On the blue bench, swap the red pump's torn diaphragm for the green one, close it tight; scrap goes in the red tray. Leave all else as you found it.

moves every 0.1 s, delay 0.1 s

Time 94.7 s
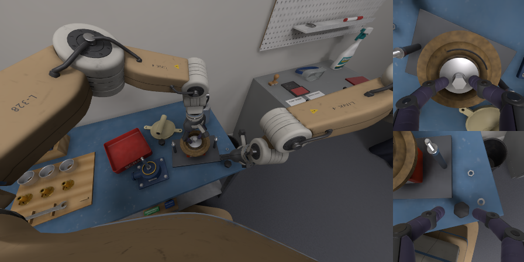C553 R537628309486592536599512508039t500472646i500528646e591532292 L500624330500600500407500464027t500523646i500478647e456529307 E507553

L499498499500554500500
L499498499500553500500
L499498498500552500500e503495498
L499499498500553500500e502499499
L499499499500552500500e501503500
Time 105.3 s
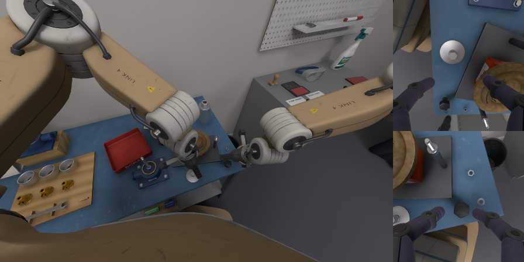C553 R537628309486592536599512508039t500472646i500528646e590532292 L497620299510598515458490590070t500544646i500457647e452519307 E507553

L499492506507532504500t500505500i500494500
L498493507506532505500t500505500
L498494508507533505500t500505500i500495500
L499495509507532505500t500504500i500495500
L499496509508532506500t500504500i500495500e498492498
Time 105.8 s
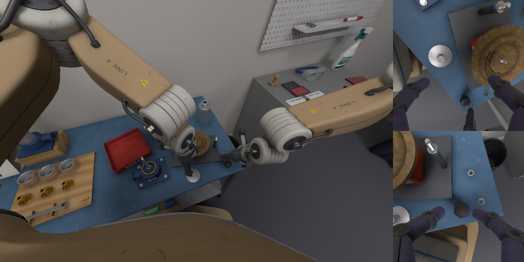C553 R537628309486592536599512508039t500472646i500528646e591532292 L497617303513597521516478596085t500551646i500450647e451514306 E507553

L499496510508532506500t500505500i500495500e498493498
L499497511508532506500t500505500i500496500e496494499
L499498512508532507500t500505500i500495500
L499498513508532507500t500504500i500495500
L499499513509532507500t500505500i500495500
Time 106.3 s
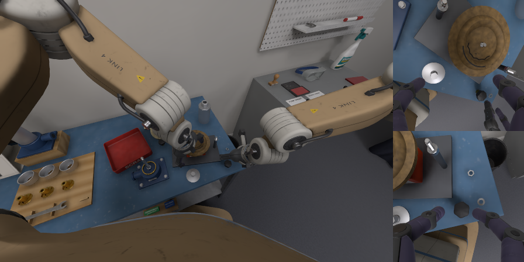C553 R537628309486592536599512508039t500472646i500528646e591532292 L497616310516595526572471563101t500559646i500442647e449510305 E507553

L499499513509532507500i500495500
L498499513509532508500t500505500i500495500
L498499513509531508500t500504500i500495500e498496499
L499499513509531509500t500505500i500495500e499497499
L499498512510532509500t500504500i500495500e493504503
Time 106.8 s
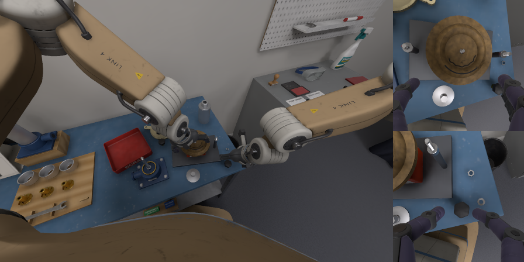C553 R537628309486592536599512508039t500472646i500528646e591532292 L497616317519594530596476516115t500566646i500434647e448509305 E507553

L499499512510531509500t500504500i500496500e490508506
L498500512509530509500t500504500i500496500e488511507
L499502508509528509500t500504500i500497500e493510505
L499505503508524508500e498507503
L499503500505514505500i500499500
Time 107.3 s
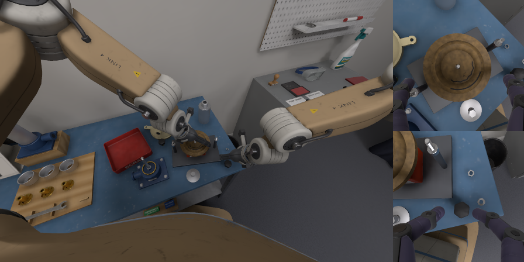C553 R537628309486592536599512508039t500472646i500528646e591532292 L497616324521591535590496456126t500574646i500427647e445513307 E507553

hold
L500499499
hold
hold
Lt500504498i500496498
Lt500514491i500486492
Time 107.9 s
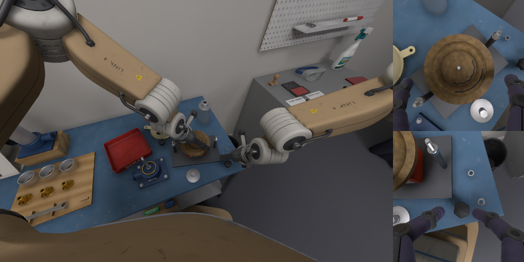C553 R537628309486592536599512508039t500472646i500528646e591532292 L496618324521591536586500449126t500575646i500426647e445513307 E507553

Lt500521485i500477486
Lt500521483i500477484
hold
hold
hold
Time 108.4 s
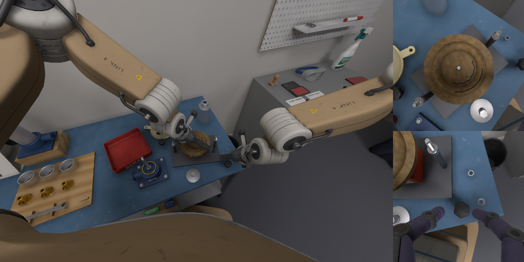C553 R537628309486592536599512508039t500472646i500528646e591532292 L496618324521591536586500449126t500600627i500400630e445513307 E507553

hold
L502507502e497513505
L504515505t500499501i500499500e496524508
L503515506
L502511504t500496504i500504503
L502507502t500498502
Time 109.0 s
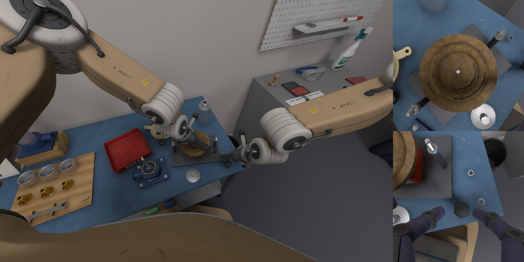C553 R537628309486592536599512508039t500472646i500528646e591532292 L498623326521591536586500449126t500600627i500398630e445520309 E507553

L501505501t500496504i500504502
L501504501t500495503i500503501
L501504501t500494505i500504501e496512503
L501505501t500495504i500505502e495512503
L500505502t500496503i500505503e497509502
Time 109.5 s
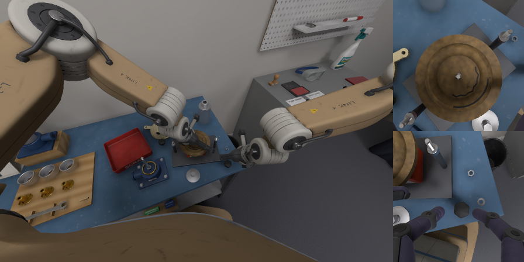C553 R537628309486592536599512508039t500472646i500528646e590532292 L499626327521591536586500449126t500594633i500405633e445523310 E507553

L501504502e500506501
L501505501t500498501i500505503e501504500
L501505501t500497503i500503503e499508501
L501504501i500503503e498508501
Lt500497503i500503503e497506501
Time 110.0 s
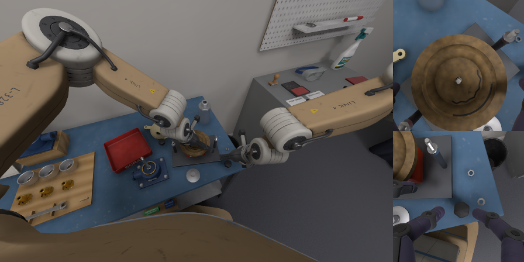C553 R537628309486592536599512508039t500472646i500528646e590532292 L499629328521591536586500449126t500589637i500412637e445527310 E507553

L500500499t500497502i500505503
Lt500491504i500513506
Lt500497501i500504502
Lt500495502i500507503
Lt500494505i500505504
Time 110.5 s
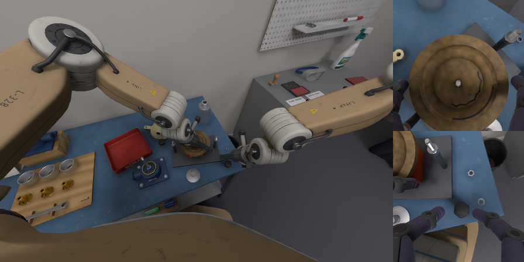C553 R537628309486592536599512508039t500472646i500528646e590532292 L500630329521591536586500449126t500581641i500421643e445529310 E507553

Lt500493505i500507504
Lt500491503i500510502
Lt500490501i500498499
Lt500498500i500505502
Lt500495502i500516506
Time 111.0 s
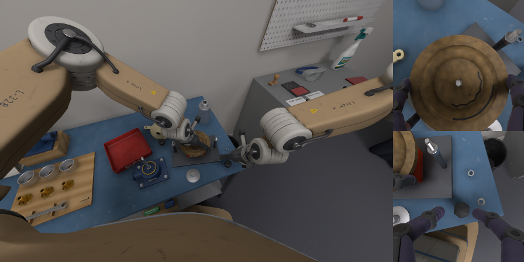C553 R537628309486592536599512508039t500472646i500528646e591532292 L500630329521591536586500449126t500573645i500425645e445529310 E507553

Lt500492504i500526508
Lt500489504i500522506
Lt500482506i500524505
Lt500481505
Lt500482505
hold
L499495499
L499491499
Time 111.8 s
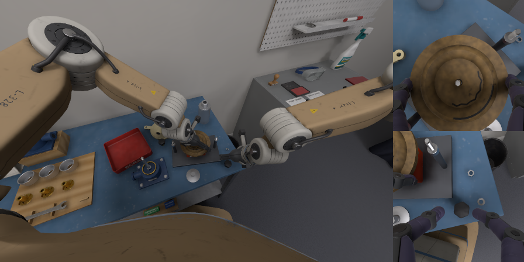C553 R537628309486592536599512508039t500472646i500528646e590532292 L500630329521591536586500449126t500574646i500428647e445528310 E507553

L500488499
L500488499
L500485499
L499483499
L500481499
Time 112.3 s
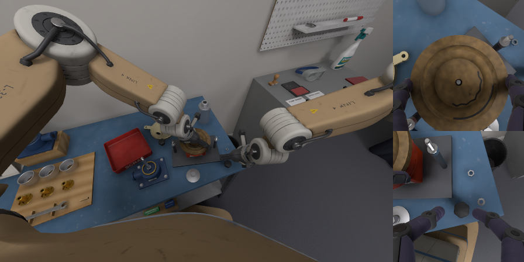C553 R537628309486592536599512508039t500472646i500528646e591532292 L500625329521591536586500449126t500574646i500428647e444525310 E507553

L500483499
L500489499
hold
L499498499
hold
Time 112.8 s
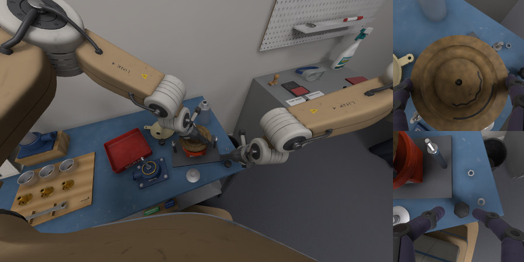C553 R537628309486592536599512508039t500472646i500528646e591532292 L500619329521591536586500449126t500574646i500428647e443520309 E507553

L499497499
L496489499500499500500
L490482499500497500500
L473485499500495500500
L457493498500494500500
L447499498500494500500e457495499
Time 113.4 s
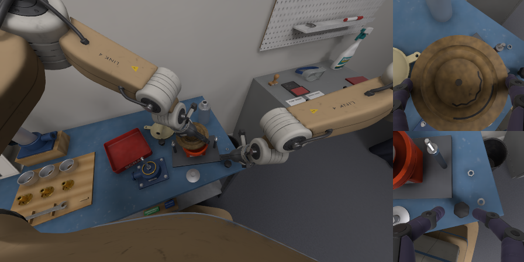C553 R537628309486592536599512508039t500472646i500528646e590532292 L494614329520591537588500452126t500574646i500428647e438516309 E507553

L442499499500494500500e453496496
L443499499500493501500e448503494
L443499498499493501500e444511491
L444500498499493501500e440515486
L443499498500493501500e440516480
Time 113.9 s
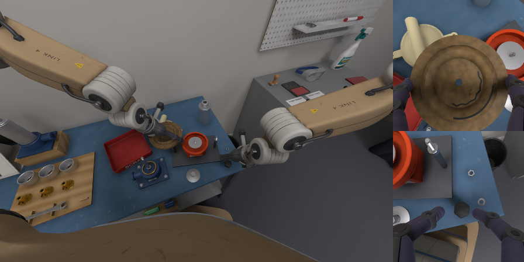C553 R537628309486592536599512508039t500472646i500528646e591532292 L466614329516591539593500462126t500574646i500428647e413516306 E507553

L443499498500493501500e440519473
L445498498500493500500e444519467
L444499499501493500500e448516461
L445500499501493501500e453516457
L449507498501493501500e463522461
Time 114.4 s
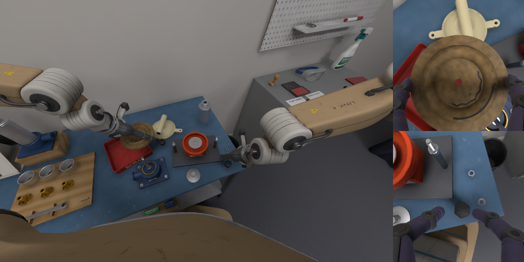C553 R538628309486592536599512508039t500472646i500528646e591532292 L434614328511591541597500475126t500574646i500428647e377527286 E507553

L454516498500492501500
L468530499501492500500
L486538499501493500500
L497534499501495501500
L501525499501497500500
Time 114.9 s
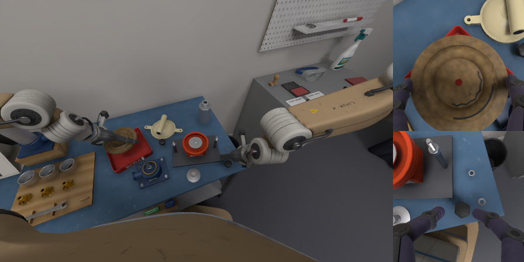C553 R538628309486592536599512508039t500472646i500528646e592532292 L417628328505591542599500487126t500574646i500428647e371537278 E507553

L502513498501498500500e502511503
hold
hold
hold
hold
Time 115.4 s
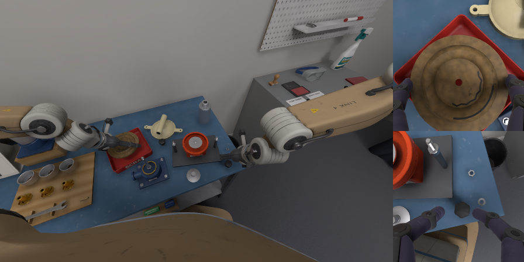C553 R538628309486592536599512508039t500472646i500528646e591532292 L417633328504590543599501490126t500574646i500428647e371540278 E507553

hold
L502498500
L503498500
hold
L502498499
hold
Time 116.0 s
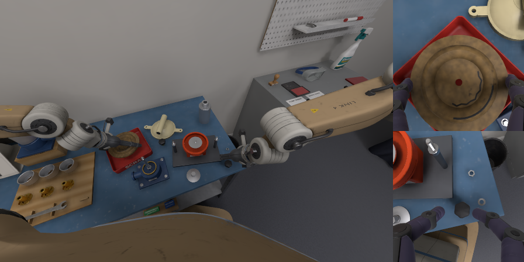C553 R538628309486592536599512508039t500472646i500528646e591532292 L417633329504590543599501490126t500574646i500428647e371540279 E507553

hold
L501506500
L501514501
L500518501
L500519500
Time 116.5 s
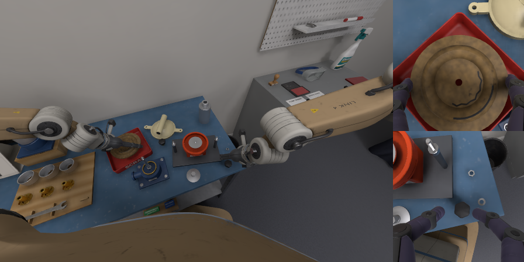C553 R538628309486592536599512508039t500472646i500528646e591532292 L418638329504590543599501490126t500574646i500428647e373542281 E507553

L501517499
L501513499
L501510499
L501507499t500487504i500517504
L500503499t500496502i500506502
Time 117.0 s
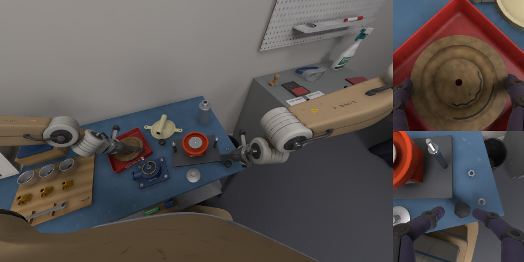C553 R538628309486592536599512508039t500472646i500528646e591532292 L418645329504590543599501490126t500574646i500428647e374546282 E507553

L500500499t500501500i500499500
Lt500503499i500497499
Lt500504498i500496498
Lt500511493i500490494
Lt500508495i500491495
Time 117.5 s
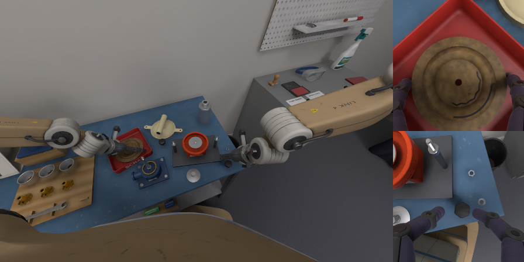C553 R538628309486592536599512508039t500472646i500528646e591532292 L418646329504590543599501490126t500578644i500424645e374546282 E507553

Li500494497
hold
hold
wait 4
R501488499 L501489497
R501477499 L500480495
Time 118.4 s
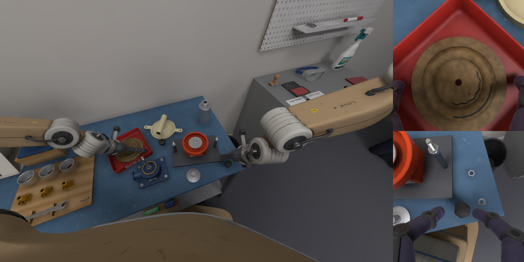C553 R538628309486592536599512508039t500472646i500528646e591532292 L418646329504590543599501490126t500585640i500416641e374546282 E507553

R501473499 L496473495499500502500
R501478498 L489473494498499504500
R500487499 L475477493497499506500
L461482490497498507500
R500498499 L452484488496498508500
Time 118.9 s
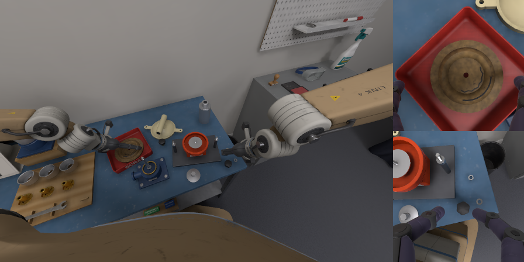C553 R538618309486592536599512508039t500472646i500528646e592524291 L410634327498591540599506490126t500585640i500416641e368540274 E507553

L450484488496498509500
L451483488497498509500
L453484488497498509500
L453485488496498509500
L458486490497498508500
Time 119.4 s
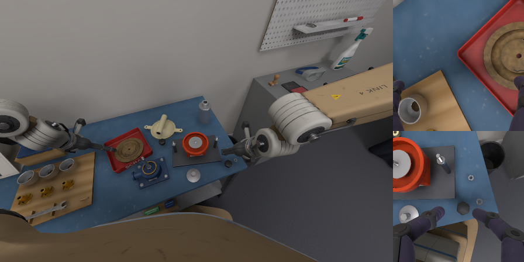C553 R538618309486592536599512508039t500472646i500528646e592523291 L387627321485592536598518493126t500585640i500416641e363539261 E507553

L467488492498498507500
L476491494498499505500
L488495496
L496497498
hold
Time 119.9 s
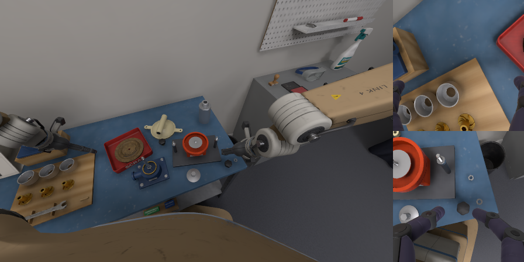C553 R538618309486592536599512508039t500472646i500528646e592524291 L371623318476592531596527494126t500585640i500416641e361539254 E507553

hold
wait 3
R502499499
hold
hold
hold
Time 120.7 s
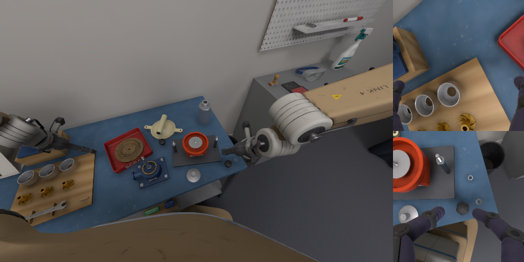C553 R538618309486592536599512508039t500472646i500528646e593524291 L371623318476592531596527494126t500585640i500416641e361539254 E507553

B499503503
B496511511
B492522523
B487533535
B484541543
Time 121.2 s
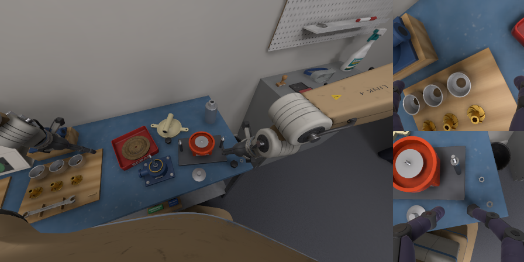C553 R537618309486592536599512508039t500472646i500528646e593523290 L370622317475592531596528494126t500585640i500416641e362539255 E507553

R498498498 B481546548
B481546549
B483543546
B486536537
B490526527
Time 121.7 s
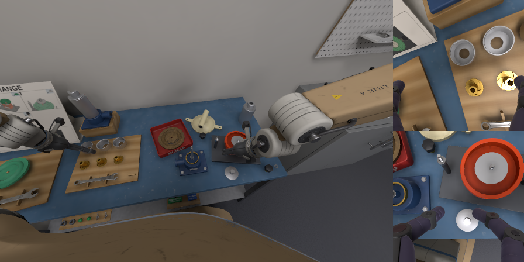C553 R538618309486592536599512508039t500472646i500528646e596523290 L371623318476592531596527494126t500585640i500416641e364539256 E507553

B494514515
hold
hold
hold
hold
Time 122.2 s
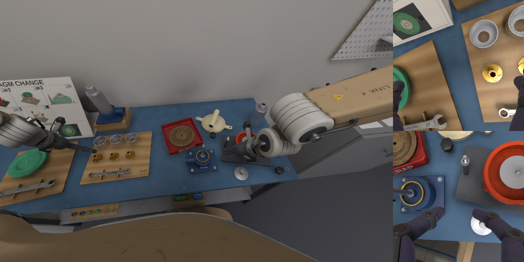C553 R538618309486592536599512508039t500472646i500528646e593524291 L371623318476592531596527494126t500585640i500416641e361539254 E507553

hold
hold
hold
hold
E511497
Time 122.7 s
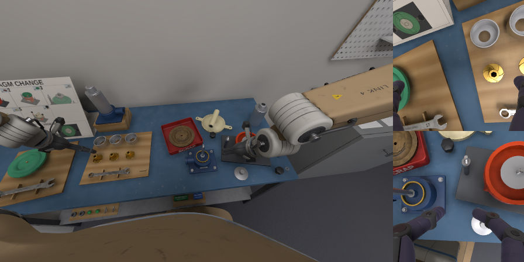C553 R538618309486592536599512508039t500472646i500528646e593523291 L371623318476592531596527494126t500585640i500416641e361539254 E507553

E537491
E572483
E605475
E624471
E628470
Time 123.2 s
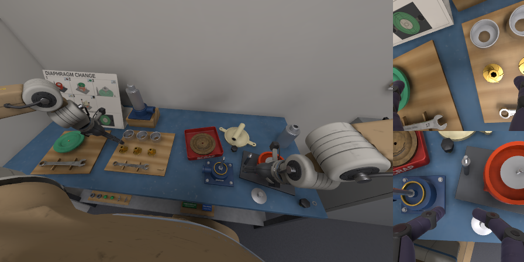C548 R564620290500592538595512472039t500472646i500528646e608525253 L411625358489592538587527460126t500585640i500416641e379541301 E528548

E614473
E583480
hold
hold
hold
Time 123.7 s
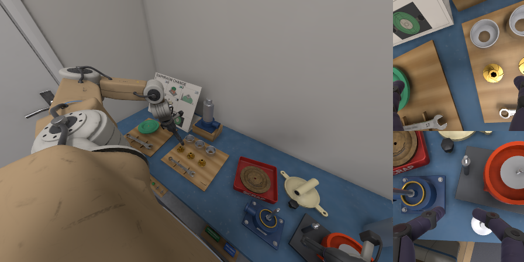C543 R584622258515592535576512436039t500472646i500528646e609528206 L471627382505592539564527428126t500585640i500416641e419543344 E552542

hold
hold
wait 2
L489500505500493498500
L478502513500485496500t500501499i500499499
L466504520501478494500
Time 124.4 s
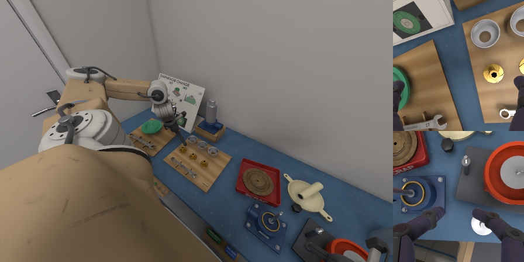C542 R584622257516592535575512435039t500472646i500528646e609528205 L472627383505592539566527429126t500585640i500416641e420543344 E553542

L459504525501473493500t500502499i500498498
L454505528502470492500
L453505529502469491500t500502498i500497498
L453505529503468491500t500501499i500498499
L453505529504468491500t500502499i500498499e498504496
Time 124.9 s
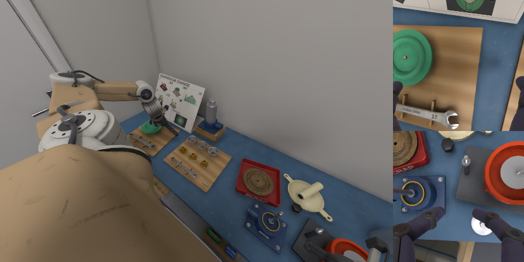C543 R584622257516592535575512435039t500472646i500528646e609528205 L449631398497591541595515473126t500588638i500413639e412544338 E553542

L454505528505470492500t500501499e500504499
L458505526505472492500t500501499i500499499e503503502
L465503521505477494500i500499499
L476501515504484496500
L488499507502492498500
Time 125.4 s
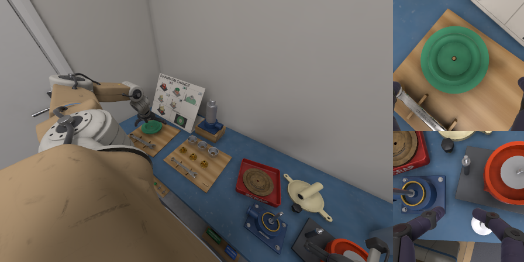C543 R584622257516592535575512435039t500472646i500528646e609528204 L427635412489589543598502522126t500589637i500412637e413545338 E553542

L496498501501497499500
hold
hold
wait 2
L499499499
hold
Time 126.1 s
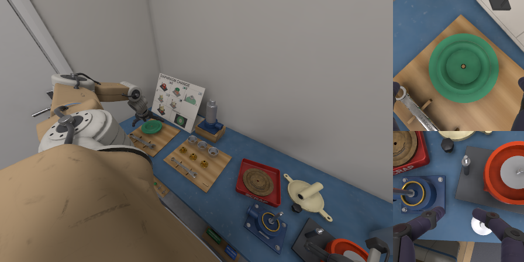C543 R584622257516592535575512435039t500472646i500528646e609528204 L425635413488589544597500526126t500589637i500411637e413545338 E553542

L499498498
hold
hold
hold
L502504503
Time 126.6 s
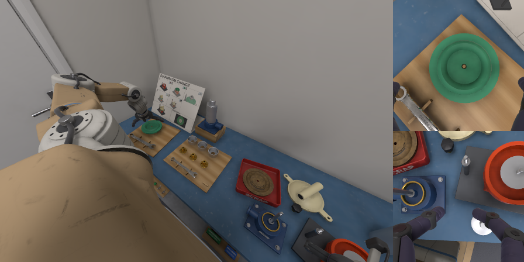C543 R584622257516592535575512435039t500472646i500528646e609528205 L425635413488589544597500526126t500589637i500411637e413545338 E553542

L503510508500501500500i500501501
L503514511i500501500
L503514510501502500500
L502513508t500496502i500506503
L499512505t500496504i500503503
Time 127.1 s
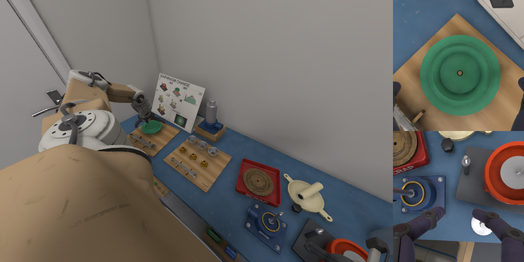C543 R584622257516592535575512435039t500472646i500528646e609528204 L426641417489589544597500525126t500589637i500413638e420545344 E553542

L499511505500500500500t500496503e516508508
L499510504t500499501i500502501
L499505501t500499500i500501500
hold
Li500499500
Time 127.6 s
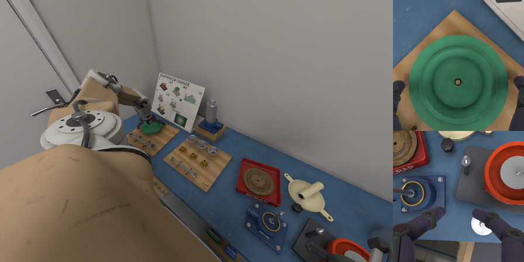C543 R584621256516592535575512435039t500472646i500528646e609527204 L426646420489589544597500524126t500585640i500417640e426547347 E553542

Lt500495504i500503503
L500498499t500489506i500510506
Lt500488505i500512506
Lt500490503i500513504
Li500511502
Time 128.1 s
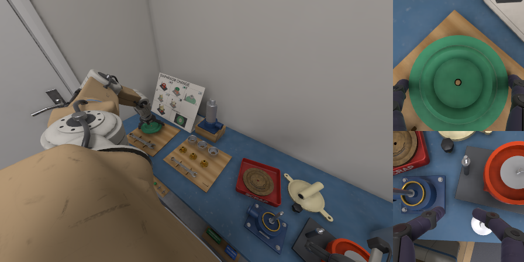C543 R584621257516592535575512435039t500472646i500528646e609527204 L426646420489589544597500524126t500574645i500425646e426547347 E553542

Lt500502500i500504503
Lt500496502i500512505
Lt500489504i500520506
Lt500487504
Lt500483505i500523504
Li500522504
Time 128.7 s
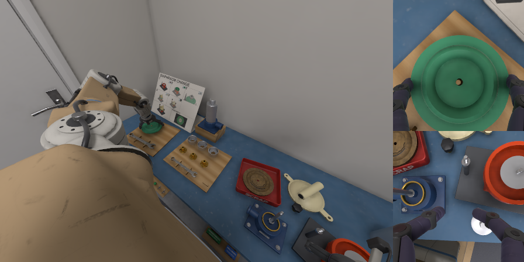C543 R584621257516592535575512435039t500472646i500528646e609527204 L426646420489589544597500524126t500574645i500429647e426547347 E553542

hold
Lt500484505
L500497498
L500494498
L500491499
L500488499
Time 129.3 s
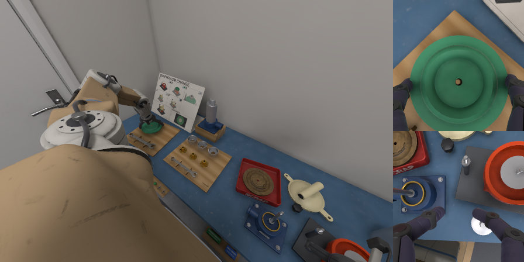C543 R584621257516592535575512435039t500472646i500528646e609527204 L426645420489589544597500524126t500574646i500428646e425546347 E553542

L500487498
L499484498
L499481499
L500481498
L500483498
